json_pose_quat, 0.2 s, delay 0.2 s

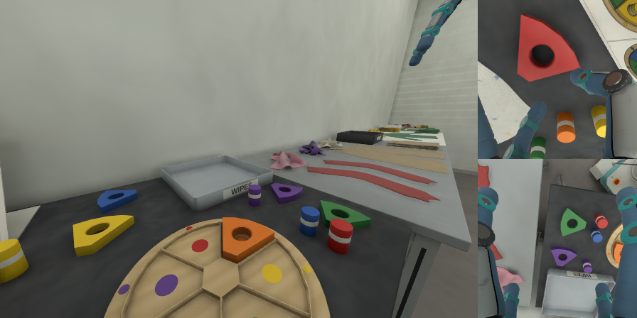R 435 -385 350, 0 0 -100, 0 100 0, 126, tips 0 -73 123, 72 0 123, 0 72 123, -72 0 123. L 303 466 109, -1 -1 -100, 73 69 -1, 37, tips 0 26 123, 96 0 108, 0 -25 123, -91 0 113. Base. Camera 170 -6 242, 96 -6 -27, -7 -100 0
{"right": {"position": [0.435, -0.385, 0.350], "rotation": [0.002, 0.001, 1.000, 0.000], "gripper": 0.126, "thumb": [0.000, -0.073, 0.123], "index": [0.072, 0.000, 0.123], "middle": [0.000, 0.072, 0.123], "ring": [-0.072, 0.000, 0.123]}, "left": {"position": [0.303, 0.466, 0.109], "rotation": [0.000, 0.396, 0.918, -0.008], "gripper": 0.037, "thumb": [0.000, 0.026, 0.123], "index": [0.096, 0.000, 0.108], "middle": [0.000, -0.025, 0.123], "ring": [-0.091, 0.000, 0.113]}, "base": [0.000, 0.000, 0.000]}

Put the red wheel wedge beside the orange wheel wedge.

{"right": {"position": [0.435, -0.385, 0.349]}, "left": {"position": [0.298, 0.492, 0.071], "rotation": [0.000, 0.375, 0.927, -0.008], "ring": [-0.096, 0.000, 0.109]}}
